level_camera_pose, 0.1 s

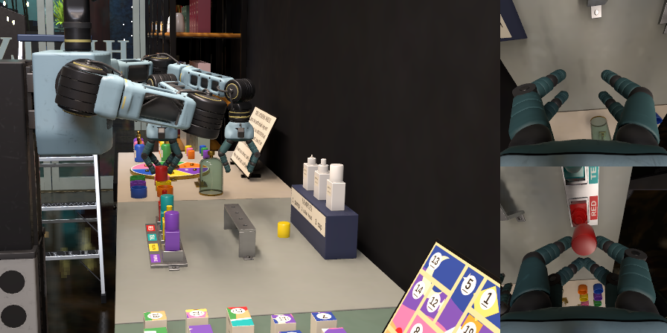R -233 354 1800, -2 100 8, -99 -1 -12, 27, tips 19 -21 130, 19 22 131, -19 5 130, -19 -5 130. L -26 372 1922, 0 100 1, -100 0 -7, 48, tips 19 32 130, 19 -32 131, -19 -32 131, -19 32 131. Base. Camera 523, 0 19 98, 100 -2 0
R442588700498600508401499488027t500500500i500500500m500500500r500500500 L493593730500600501400500493048t500500500i500500500m500500500r500500500 B500500500

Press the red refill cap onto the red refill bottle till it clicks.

R444589699497600508401498488012t500514495i500477491m500480488r500520488 L495594730499600502400500493048
